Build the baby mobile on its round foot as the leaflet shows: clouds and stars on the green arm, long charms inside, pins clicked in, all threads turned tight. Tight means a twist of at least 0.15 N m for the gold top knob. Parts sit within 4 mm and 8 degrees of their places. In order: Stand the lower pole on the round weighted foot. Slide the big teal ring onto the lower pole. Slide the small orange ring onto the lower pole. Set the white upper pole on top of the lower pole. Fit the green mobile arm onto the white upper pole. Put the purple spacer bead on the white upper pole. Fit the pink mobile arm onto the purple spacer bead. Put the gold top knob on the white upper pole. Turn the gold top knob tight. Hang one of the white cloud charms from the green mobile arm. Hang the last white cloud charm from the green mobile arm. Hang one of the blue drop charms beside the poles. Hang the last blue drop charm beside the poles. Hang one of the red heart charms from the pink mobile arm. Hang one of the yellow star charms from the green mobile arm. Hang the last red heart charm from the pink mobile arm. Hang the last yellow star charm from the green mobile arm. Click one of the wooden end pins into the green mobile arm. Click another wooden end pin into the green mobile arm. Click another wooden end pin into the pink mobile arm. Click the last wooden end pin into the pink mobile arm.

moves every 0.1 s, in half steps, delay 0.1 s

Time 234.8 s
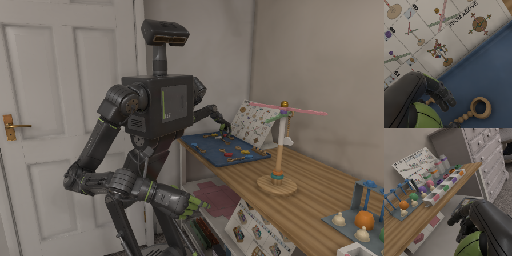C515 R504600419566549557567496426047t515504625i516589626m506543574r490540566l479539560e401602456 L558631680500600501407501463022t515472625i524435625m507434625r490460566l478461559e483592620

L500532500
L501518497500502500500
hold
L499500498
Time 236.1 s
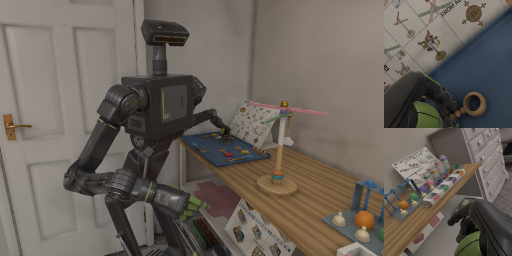C515 R504600419566549557567496426047t515504625i516589626m506543574r490540566l479539560e401602456 L558638680500600501407500464006t515466626i524444626m507444626r490460566l478461559e484593618

Lt501486495i498504498m499505497r500500497l501499498
Lt502485495i498506498m499506497
L502496499r500500497l501499497
L502472499r500500497
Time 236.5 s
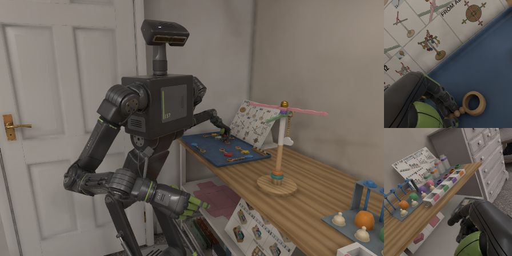C515 R504600419566549557567496426047t515504625i516589626m506543574r490540566l479539560e401602456 L558638680500600501407500464005t515464625i523444626m506444625r491460563l479460557e484593618

L505442496501498502500l500500498
L522424479501494504500t501487496r499500497l500500498
L542420458500488506500
L562432435502480510500r500499497l500500498
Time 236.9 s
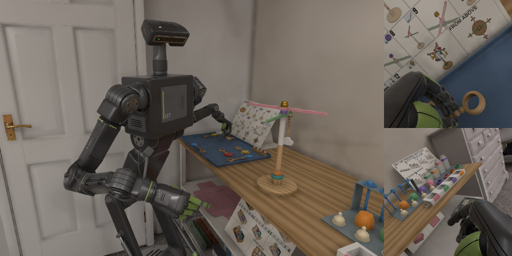C515 R504600419566549557567496426047t515504625i516589626m506543574r490540566l479539560e401602456 L561626677498600501408499461005t515464625i523444626m506444625r490460560l479460555e483591620

L576450419503476512500
L581460410504474509500r500499498l500499498
L580464408503474507500
L576468404504476505500
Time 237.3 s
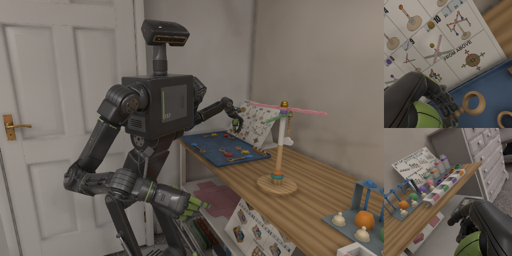C515 R504600419566549557567496426047t515504625i516589626m506543574r490540566l479539560e401602456 L577616659491600502417494445005t515464625i523444626m506444625r490459557l478459552e492591622

L573470401504478500500r500499499l500499499
L568472398505480496500
L561474399504482494500
L549478412502484493500i499507497r499499499
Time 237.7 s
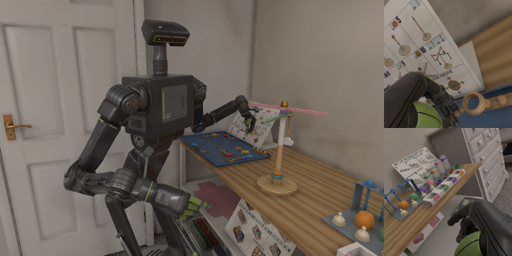C515 R504600419566549557567496426047t515504625i516589626m506543574r490540566l479539560e401602456 L592610638491600505427497432005t515464625i523444626m506444625r490458556l478458551e508594621

L536484434500488494500
L518492465
hold
hold
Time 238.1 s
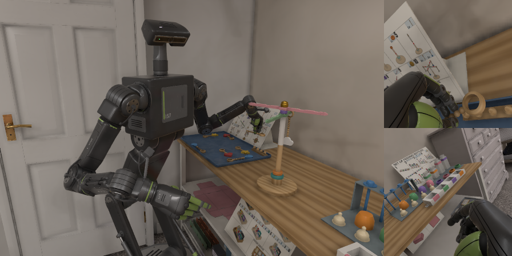C515 R504601419566549557567496426047t515504625i516589626m506543574r490540566l479539560e401602456 L599607627494600505432500426005t514464625i524444625m506444625r490457556l478458551e518595617

hold
L499498498
hold
B500498501
B501494504
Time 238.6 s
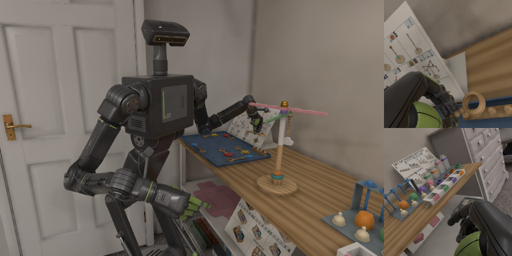C515 R504600419566549557567496426047t515504625i516589626m506543574r490540566l479539560e401602456 L599607627494600504432499427005t514464625i524444625m506444625r490457556l478458551e518595617

B503488509
L499496496502500499500 B505481514
B506473519
B507467524
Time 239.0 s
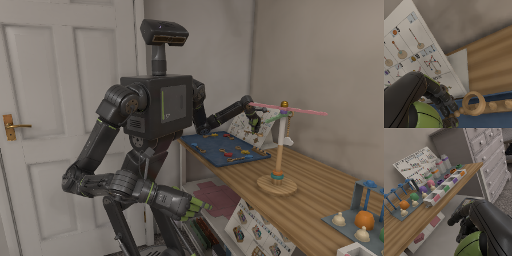C515 R505600416564550558569496428047t515504625i516589626m506543574r490540566l479539560e401602450 L595608626494600504434499425005t514464625i524444625m506444625r490457556l478458551e514595614

B509462528
B510456532
B511451536
B513447539
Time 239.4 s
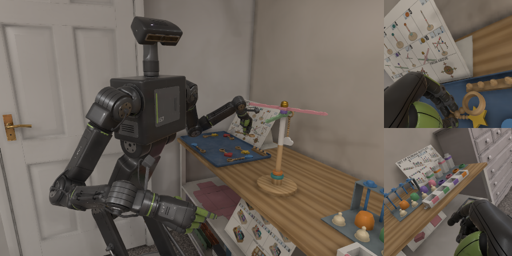C515 R507600404559549564575496434047t515504625i516589626m506543574r490540566l479539560e401602430 L579607621494600504440500420005t514464625i524444625m506444625r490457556l478458551e500595603

B514443542
B515439544
B516436546
B516434548
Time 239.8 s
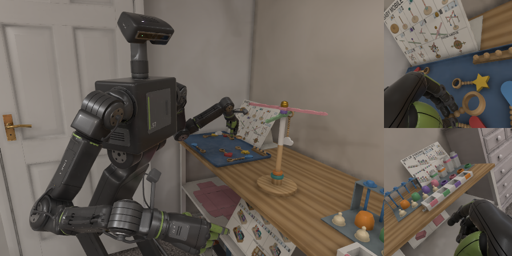C515 R513600387551549571582496443047t515504625i516589626m506543574r490540566l479539560e404602399 L557607611494600503451500413005t514464625i524444625m506444625r490457556l478458551e481595583

L501498497 B517432550
B518431551
B518431551
B517431551
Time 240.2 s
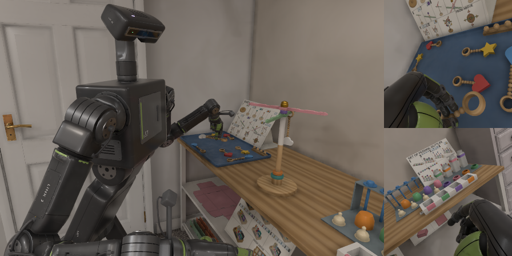C515 R523600368540549577590496456047t515504625i516589626m506543574r490540566l479539560e414602364 L533607596493600502464500407005t514464625i524444625m506444625r490457556l478458551e462595557

B517432550
B517434549
B516436547
B515439544
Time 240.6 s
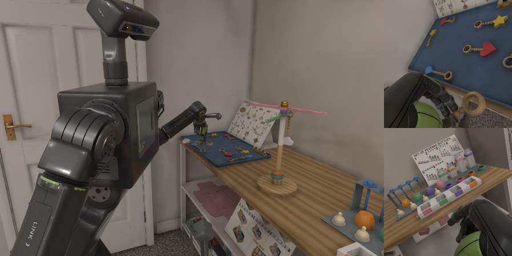C515 R536600350527549583596496471047t515504625i516589626m506543574r490540566l479539560e429602330 L511607577493600501479500402005t514464625i524444625m506444625r490457556l478458551e447595528

B514442542
B513446539
B511451536
B510456532
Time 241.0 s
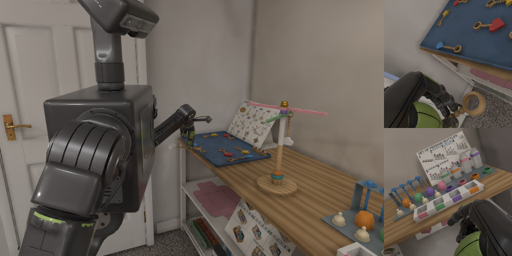C515 R549601336516549586599496483047t515504625i516589626m506543574r490540566l479539560e445602303 L495607559493600501492500400005t514464625i524444625m506444625r490457556l478458551e438595502

B509461529
B508467525
B506473520
B504479515
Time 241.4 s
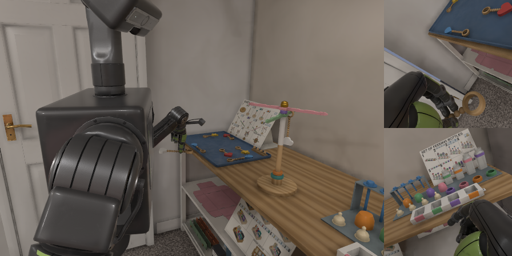C515 R559601328509549587600496492047t515504625i516589626m506543574r490540566l479539560e459602285 L485607545493600500501500400005t514464625i524444625m506444625r490457556l478458551e433595483

B503485510
B502492505
hold
hold
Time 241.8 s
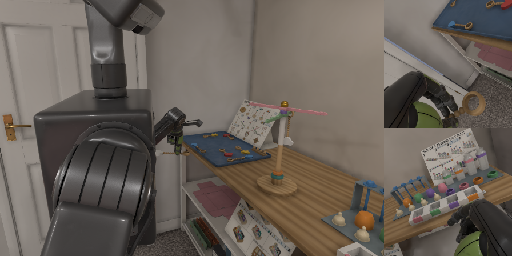C515 R563601325506549587600496496047t515504625i516589626m506543574r490540566l479539560e464602279 L482607539493600500504500400005t514464625i524444625m506444625r490457556l478458551e432595476

hold
hold
hold
hold
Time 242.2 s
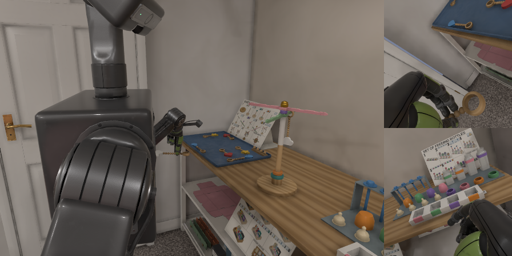C515 R563600326506549587600496496047t515504625i516589626m506543574r490540566l479539560e464602279 L482608540493600499504500400005t514464625i524444625m506444625r490457556l478458551e432595476

L534484478510492487500
L570472460518484476500
L595464446524478469500
L605460439527476466500
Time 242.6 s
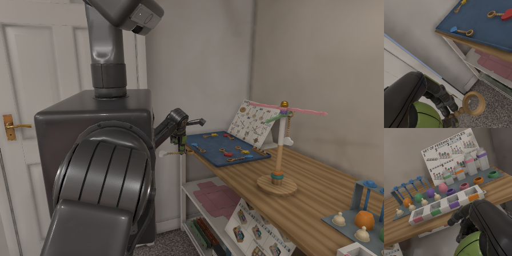C515 R563600326506549587600496495047t515504625i516589626m506543574r490540566l479539560e464602279 L490605536502600506510506401005t514464625i524444625m506444625r490457556l478458551e436598474

L608460436528478463500e568524482
L607460434528480463500e570522481
L602462430528482461500
L600464426526484457500t500487496m500507497e586536434
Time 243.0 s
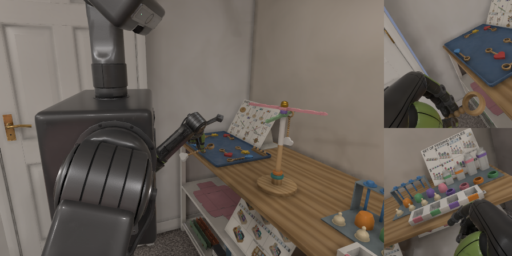C515 R563601326506549587600496495047t515504625i516589626m506543574r490540566l479539560e464602279 L514596523525592529531521407005t514464625i524444625m506444625r490457556l478458551e451603470

L592466417527488453500e584542396
L584466407526490451500e559534398
L572468399525496447500e522518429
L562472396522500442500e499508464
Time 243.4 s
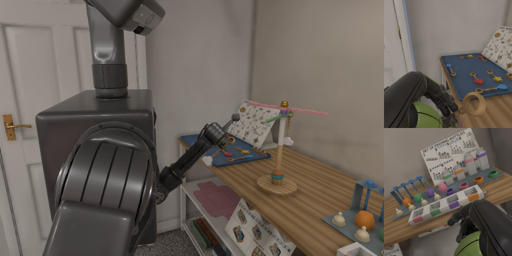C515 R563601326506549587600496495047t515504625i516589626m506543574r490540566l479539560e464602279 L535588506549571550548526416005t514464625i524445625m507444626r490457556l478458551e467611452

L554470402520504436500e493506483
L552464413517508433500e502502493
L562452435513512435500e523496504
L572442459510514438500e543490511
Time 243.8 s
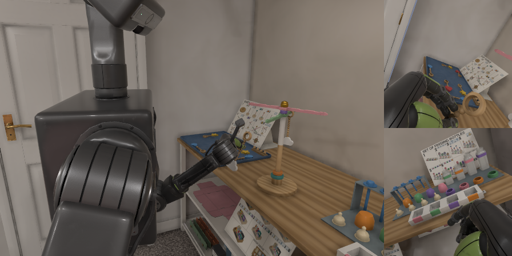C515 R563601326506549587600496495047t515504625i516589626m506543574r490540566l479539560e464602279 L549579484575533557556514419005t514464625i524445625m507444626r490457556l478458551e468612447

L567452491506510455500e544488513
L553470514503506475500e536486514
L528486517502504489500
Lt502487496i499506498
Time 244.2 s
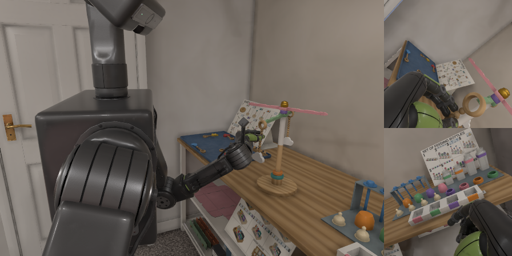C515 R564601325506549587600496495047t515504625i516589626m506543574r490540566l479539560e464602279 L564568480585503553553500415005t514464625i524445625m507444626r490457556l478458551e477610449

hold
hold
hold
hold
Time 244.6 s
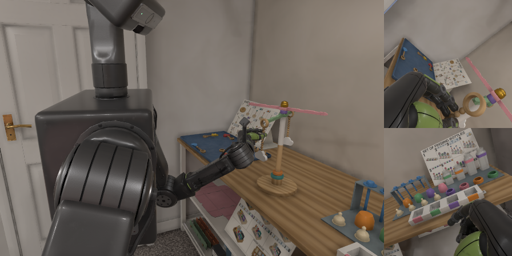C515 R563601326506549587600496495047t515504625i516589626m506543574r490540566l479539560e464602279 L565567481585501552552499415005t514464625i524445625m507444626r490457556l478458551e477609450

L497500503
L495500504
hold
L496498501
hold
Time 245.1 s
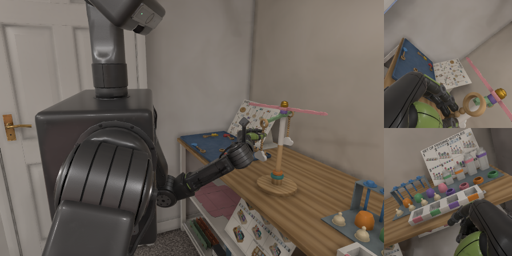C515 R563601326506549587600496495047t515504625i516589626m506543574r490540566l479539560e464602279 L565567481585501552552499415005t514464625i524445625m507444626r490457556l478458551e477609450

hold
L506500515493498498500
L514500529490496497500
L519498531493498498500
L522498530
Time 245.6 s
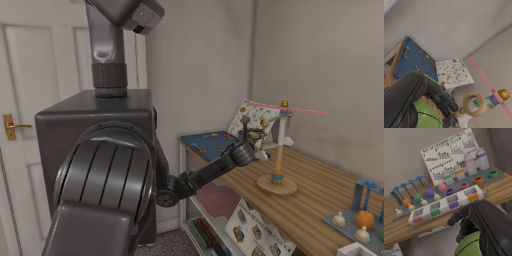C515 R563601326506549587600496495047t515504625i516589626m506543574r490540566l479539560e464602279 L566568484585502553553496415005t514464625i524445625m507444625r490457556l478458551e479609450

L527498537
L534498543
L536498548e527484524
L539498549e527482526
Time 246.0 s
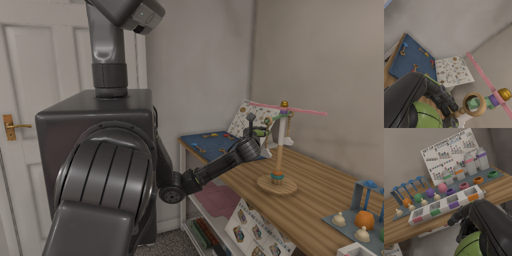C515 R563601326506549587600496495047t515504625i516589626m506543574r490540566l479539560e464602279 L573568492585503553553495416005t514464625i524445625m507444625r490457556l478458551e484607452

L539498549e528480521
L535498546e526480518
L525504531t503487496i498506498m499507496e516488513
L512510519
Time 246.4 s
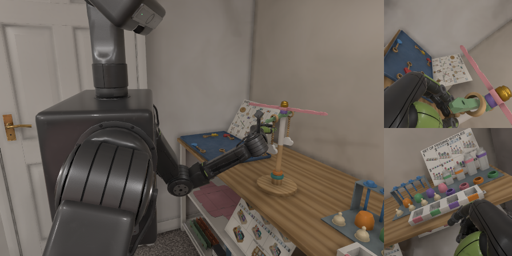C515 R564601326506549587600496495047t515504625i516589626m506543574r490540566l479539560e464602279 L582568502585503553553495416005t514464625i524445625m507444626r490457556l478458551e490602457

hold
L499500503
hold
hold
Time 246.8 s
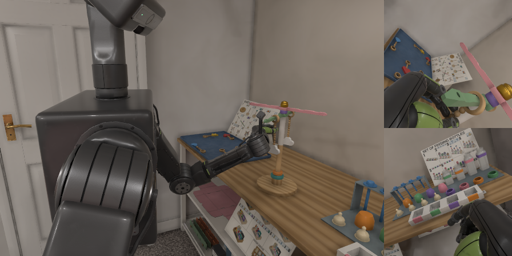C515 R563601326506549587600496495047t515504625i516589626m506543574r490540566l479539560e464602279 L584569505585503553553495416005t515464625i523444625m506444625r490457556l478458551e490602458

hold
Lt501492498i499504499m500504499
Lt500499500i500501500m500501500
Lt500502500i500498500m500498500
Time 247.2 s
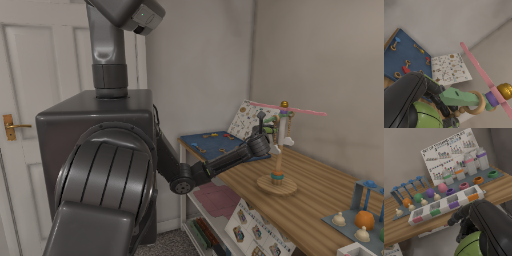C515 R564601326506549587600496495047t515504625i516589626m506543574r490540566l479539560e464602279 L584569505585503553553495415006t515465625i523444626m506444625r490457556l478458551e490602458

Lt500503500i500496500m500496500
Lt500507499i500492499m500492499r500501501l500501501
Lt500510499i500488500m500489500r501503503l500500503
Li500491500r500502506l500501504
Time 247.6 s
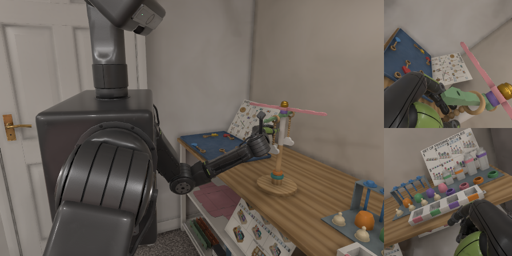C515 R564601326506549587600496495047t515504625i516589626m506543574r490540566l479539560e464602279 L584570505585503553553495416017t515470625i523438625m506438625r490458556l478459552e490602458

Lt500504500l501503504
Lm500498500r500500503l501502504
Lr500500502l501501503
Lr500500502
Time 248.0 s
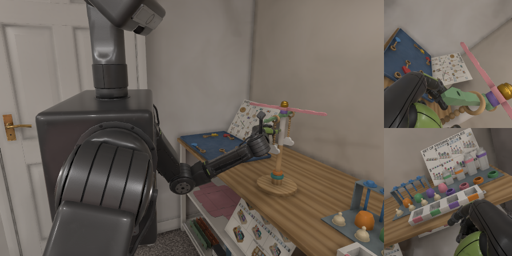C515 R564601326506549587600496495047t515504625i516589626m506543574r490540566l479539560e464602279 L584569505585503553553495416030t515476624i523431625m506431625r490460562l478461557e490602458

Lr500500502l500500502
Lr500500502
Lr500500502
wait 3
L497496499
hold
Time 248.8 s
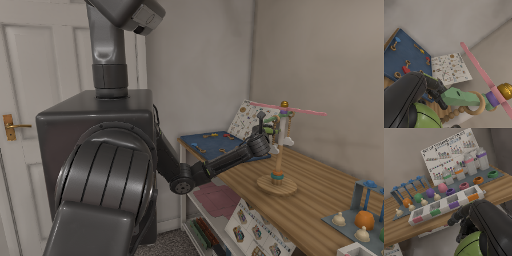C515 R564601326506549587600496495047t515504625i516589626m506543574r490540566l479539560e464602279 L584569505585503553553495416031t515476624i523431625m506431625r490460566l478461559e490602458

hold
hold
R466492501497480497500 L474498484
R431486504491460495500 L449498464
R408480502488448492500 L432496436
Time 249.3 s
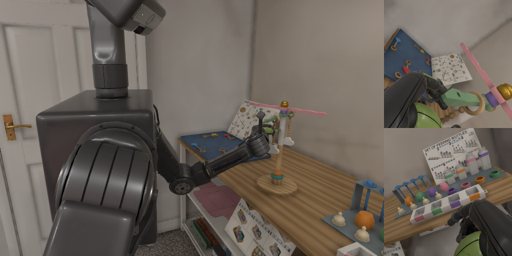C515 R561600326501550587600496501047t515504625i516589626m506543574r490540566l479539560e463601278 L582569503585503553553495415031t515476624i523431625m506431625r490460566l478461560e489603457

R400478503488442492500 L426496415e455528466
R413482502489448494500 L427500406499502503500e452526465
R434486502491460495500 L432506413500506511500e450522470
R463492504497476497500 L450516455501516530500e449512501
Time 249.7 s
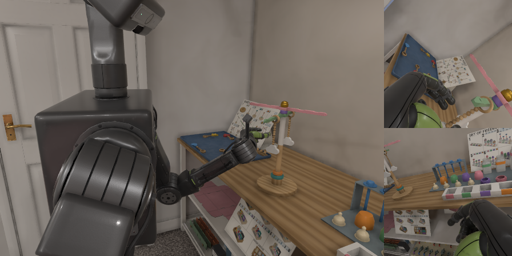C515 R540597326473558577592492539047t515504625i516589626m506543574r490540566l479539560e460594270 L567569487585504552552495415031t515476624i523431625m506431625r490460566l478461560e479609451

R486496503 L470526501502528549500e450500537
L482530526503534557500e456488562
L487530533504536559500e461478571
L489528532506536558500e463470577
